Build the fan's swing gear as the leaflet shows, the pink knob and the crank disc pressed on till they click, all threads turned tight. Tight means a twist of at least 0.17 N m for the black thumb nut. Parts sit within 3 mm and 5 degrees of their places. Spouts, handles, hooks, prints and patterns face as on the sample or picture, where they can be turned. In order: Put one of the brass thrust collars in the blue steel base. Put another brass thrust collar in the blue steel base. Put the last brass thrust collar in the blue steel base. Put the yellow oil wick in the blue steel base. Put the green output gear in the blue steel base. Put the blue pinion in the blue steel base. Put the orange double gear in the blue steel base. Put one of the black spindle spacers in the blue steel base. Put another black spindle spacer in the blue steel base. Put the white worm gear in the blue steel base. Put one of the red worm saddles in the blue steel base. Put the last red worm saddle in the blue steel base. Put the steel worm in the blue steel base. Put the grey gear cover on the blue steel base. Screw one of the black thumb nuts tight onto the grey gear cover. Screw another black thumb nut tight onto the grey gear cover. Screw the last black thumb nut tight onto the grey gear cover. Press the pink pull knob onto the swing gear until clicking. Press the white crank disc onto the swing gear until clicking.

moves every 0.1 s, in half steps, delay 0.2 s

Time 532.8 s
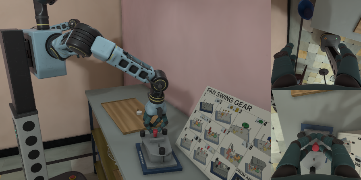C518 R518610462495598520596500527000t519495630i519508630m481516631r481482631e454518446 L392564658500600500558500418112t519566631i519434631m481434631r481566631e317528659

R498506500
R498504500
hold
hold
hold
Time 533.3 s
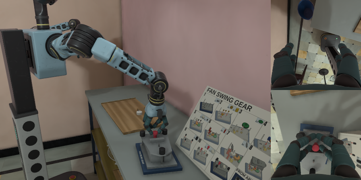C518 R518612462495598520596500527000t519494630i519507630m481516631r481482631e455518446 L391564658500600500558500418112t519566631i519434631m481434631r481566631e317528659

Rt500497500i500501500m500498499r500502499
Rt500488501i500510501m500503500r500498500
Rt500483501i500516501m500506500r500496500
Rr500496500
hold
Rt500498500i500503500
hold
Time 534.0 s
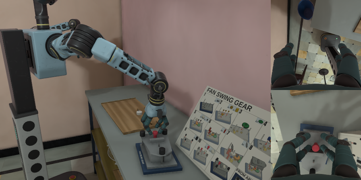C518 R518612462495598520596500527025t519479631i519520631m481520631r481479631e455519446 L392564658500600500558500418112t519566631i519434631m481434631r481566631e317528659

R498496498
R498488498t500501500
R496480501498500500500i500499500
R496476503491500497500
R497478505483500495500
R496484503
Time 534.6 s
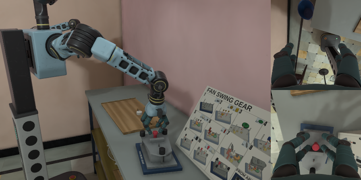C518 R518611462495598520596500527029t519477631i519523631m481522631r481478631e455518446 L392564658500600500558500418112t519566631i519434631m481434631r481566631e317528659

R498490502489500498500
hold
hold
hold
hold
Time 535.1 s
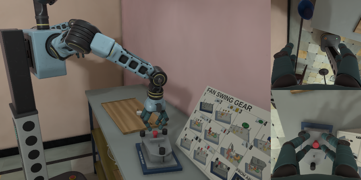C518 R517608462497599512596500527028t519478631i519522631m481522631r481478631e454515446 L391564658500600500558500418112t519566631i519434631m481434631r481566631e317528659

Rt500506500i500494500m500495500r500504500
hold
Rt500506500i500494500m500495500r500504500
Rt500506500i500494500m500495500r500504500
Rt500506500i500494500m500495500r500504500
Rt500506500i500494500m500495500r500504500
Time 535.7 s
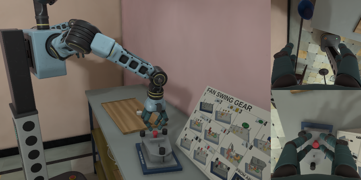C518 R518608462497599512596500527017t519483631i519517631m481518631r481481631e454515446 L392564658500600500558500418112t519566631i519434631m481434631r481566631e317528659

Rt500506500i500494500m500495500r500504500
Rt500506500i500494500m500495500r500504500
Rt500505500i500494500m500495500r500504500
Rm500495500r500504500
R496500501m500495500r500504500
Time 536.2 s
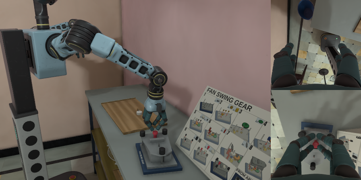C518 R518608462497599512596500527000t519493632i519508631m481511631r481487631e454515446 L392564658500600500558500418112t519566631i519434631m481434631r481566631e317528659

R496506499t500502499i500497499r500504500
R496510499r500504500
R496516501r500505500
R496518501t500504498i500493497m500496498r500503498
R496524501t500505498i500492497m500495498r500504498
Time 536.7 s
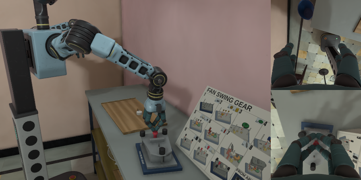C518 R517609462497599512596500527000t519494632i519507632m481506631r481491631e454515446 L392564658500600500558500418112t519566631i519434631m481434631r481566631e317528659

R498528500t500505498m500494498r500504498
R498532500i500492497
R498532500
hold
Ri500493497
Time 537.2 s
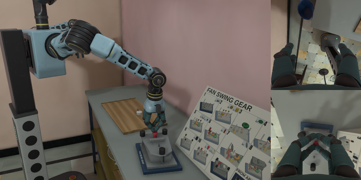C518 R517609462498599511596499527000t519494632i519506632m481504630r481491631e454516446 L391564659500600500558500418112t519566631i519434631m481434631r481566631e317528659

Rt500504498
Ri500494497
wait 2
R498520498t500503498i500494497
R498508498
R498498498
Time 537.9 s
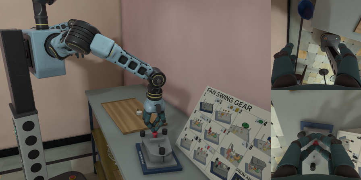C518 R517609462498600509596499527000t519494631i519506632m481504630r481490630e455516446 L390564659500600500558500418112t519566631i519434631m481434631r481566631e318528659

R497488496i500495497
R498488498
hold
Rt500503499i500495498m500496498
hold
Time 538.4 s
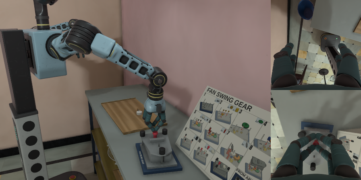C518 R517608462497599511596500527000t519494631i519506631m481504631r481491631e454515446 L392564658500600500558500418112t519566631i519434631m481434631r481566631e317528659

hold
Ri500496498
Rt500500499i500498498m500498499r500503498
Rt500492500i500507500m500507500r500496500
Rt500483500i500516500m500516500r500488500
Rt500482500i500518500m500518500r500486500
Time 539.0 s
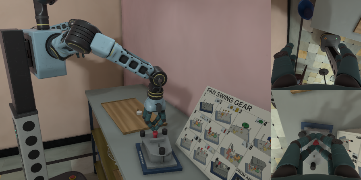C518 R517608462497599512596500527000t519493631i519507631m481505631r481491631e454515446 L392564658500600500558500418112t519566631i519434631m481434631r481566631e317528659

Rt500488500
Rt500495500
Rt500499500i500502500r500497500
Rt500501500
R498502498504500501500
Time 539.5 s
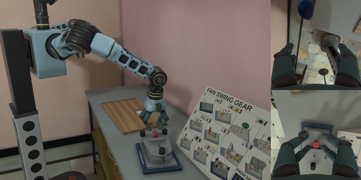C518 R517608462497599512596500527034t519475631i519525631m481523631r481477631e454515446 L392564658500600500558500418112t519566631i519434631m481434631r481566631e317528659

R499506496515500503500i500499500
R499514496517500503500
R499524496515500503500t500501500
R500524498
hold
R498508500
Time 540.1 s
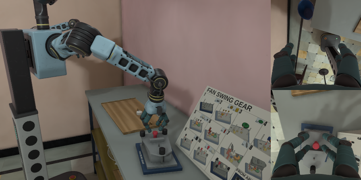C518 R517610462495598519596500527032t519476631i519524631m481523631r481476631e454517446 L392564658500600500558500418112t519566631i519434631m481434631r481566631e317528659

hold
hold
hold
Rt500511500i500489500m500489500r500511500
hold
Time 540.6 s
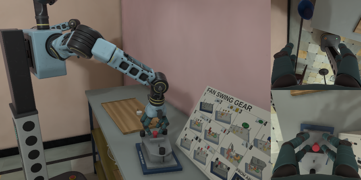C518 R517612462494598520596500527031t519476631i519524631m481523631r481476631e455519446 L392564658500600500558500418112t519566631i519434631m481434631r481566631e317528659

Rt500502499i500497499m500496499r500504499
Rt500503498i500494497m500493497r500507497
Ri500495498m500492497
Rt500504499i500494498m500491497r500508497
R498496500m500492498r500508498
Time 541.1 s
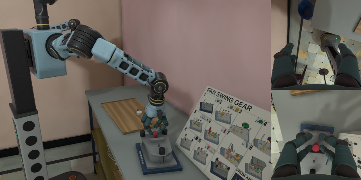C518 R517612462494598520596500527014t519485630i519515629m481517631r481483630e455519446 L392564658500600500558500418112t519566631i519434631m481434631r481566631e317528659

R498492500i500498500
R498490500
R498488500
hold
hold
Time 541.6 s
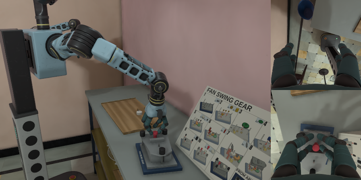C518 R518612462494598520596500527006t519488629i519510629m481517631r481483631e455519446 L392564658500600500558500418112t519566631i519434631m481434631r481566631e317528659

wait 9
Rt500499501i500501501m500494498r500506498
Rt500494501i500507501m500501499r500500499
Rt500489502i500513502m500507500r500493500
Rt500489501i500513502m500509500r500492500
Rr500493500
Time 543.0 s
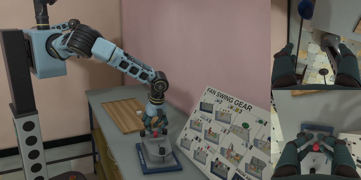C518 R518611462494598520596500527007t519487630i519511629m481516631r481483631e455518446 L392564658500600500558500418112t519566631i519434631m481434631r481566631e317528659

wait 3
Ri500501500
hold
hold
R494494511500490500500t500495500i500505500m500505500r500495500
R490488524502474500500i500505500
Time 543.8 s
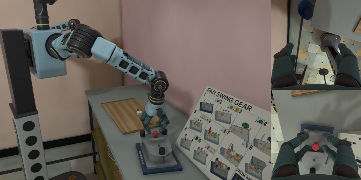C518 R518611462494598520596500527033t519475631i519525631m481525631r481475631e455518446 L392564658500600500558500418112t519566631i519434631m481434631r481566631e317528659

R484486549502450500500m500504500
R478488569504426501500
R473494588505408503500
R472498596505398505500
R473502602505392507500
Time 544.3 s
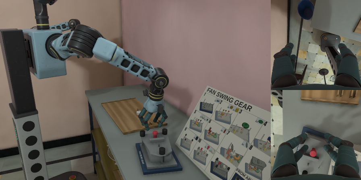C518 R515609470488597519585500553043t519470631i519529631m481530631r481470631e455519446 L391564658500600500558500418112t519566631i519434631m481434631r481566631e317528659

R473504602505390507500
R475506602503390508500
R477506601503390508500
R479508601501390508500
R481510603499390508500
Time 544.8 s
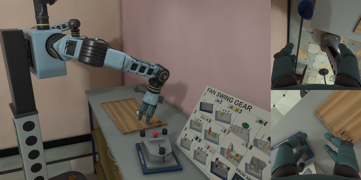C518 R510610489473596507526500597043t519470631i519530631m481530631r481470631e461529449 L392564658500600500558500418112t519566631i519434631m481434631r481566631e317528659

R483512602499390508500
R486512604497390507500
R486514606497390507500
R488516606495390505500
R488516608495390505500
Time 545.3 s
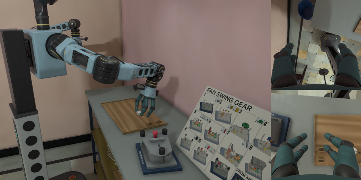C518 R507612507470595487459500591043t519470631i519530631m481530631r481470631e470547461 L392564658500600500558500418112t519566631i519434631m481434631r481566631e317528659

R491518609492388503500e534536602
R491520611492388503500e528530603
R491524613492390501500e524522601
R491528609494394501500e515522595
R490532603494400499500
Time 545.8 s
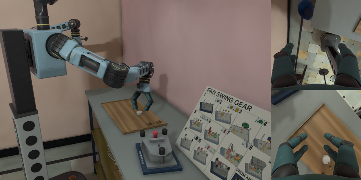C518 R505616531489592463404500529043t519470631i519530631m481530631r481470631e477558480 L391564658500600500558500418112t519566631i519434631m481434631r481566631e317528659

R492534583496420499500
R494534558498444498500
R497524531500468498500
hold
R498504502
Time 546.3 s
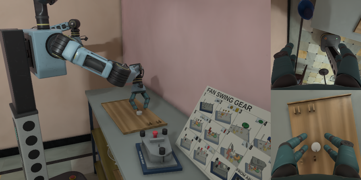C518 R505623548512591459404500472043t519470631i519530631m481530631r481470631e479561497 L391564659500600500558500418112t519566631i519434631m481434631r481566631e317528659

hold
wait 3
R499500496
hold
hold
hold
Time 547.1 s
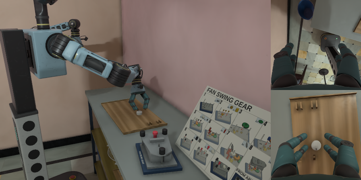C518 R504624549514591460405500468043t519470631i519530631m481530631r481470631e479562498 L391564658500600500558500418112t519566631i519434631m481434631r481566631e317528659

R499510496
R499522496
R499530496
R500530498
R498524500
R498518498
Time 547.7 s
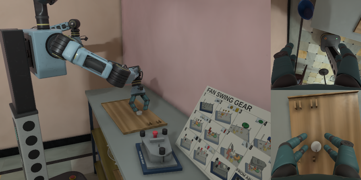C518 R505626549514591460405500468043t519470631i519530631m481530631r481470631e479563498 L391564658500600500558500418112t519566631i519434631m481434631r481566631e317528659

hold
hold
hold
hold
Rt500505500i500495500m500495500r500505500
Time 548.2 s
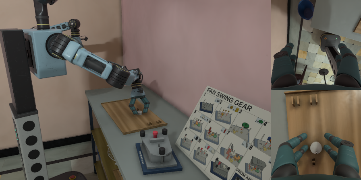C518 R504630549514591460405500468043t519470631i519530631m481530631r481470631e478564499 L391564658500600500558500418112t519566631i519434631m481434631r481566631e317528659

hold
Ri500495500m500495500
Rt500505500i500495500m500495500r500505500
Ri500495500m500495500r500505500
Rt500501500i500498500m500499500r500501500
Rt500502499i500494498m500494498r500505498
